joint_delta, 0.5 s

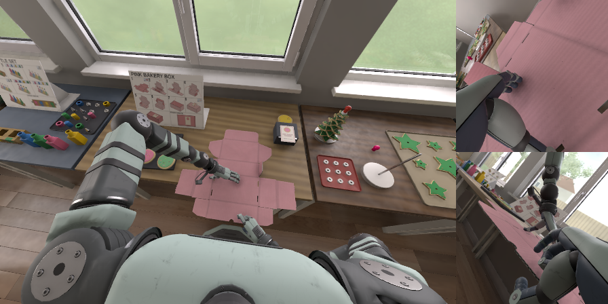R joints 26 40 48 108 -70 4 -142, 215 -34 0, 32 52 -79, 66 47 59, 28, tips 13 12 91, 13 68 92, 5 37 62, -8 34 55. L joints 91 19 27 93 -9 -9 -106, 403 64 -2, 1 -2 -100, 3 100 -2, 81, tips 13 31 89, 17 -110 90, 3 -111 91, -11 -111 87. Torso joints 758. Base. Head 7 58. Camera 117 8 737, 53 7 -85, 12 -99 0

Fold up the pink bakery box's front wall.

R542500509486534520547501t500500500i500499499m500500501r500500500 L494487497491520510513500t500498501i500500500m498519508r500500501 T499 B500500500
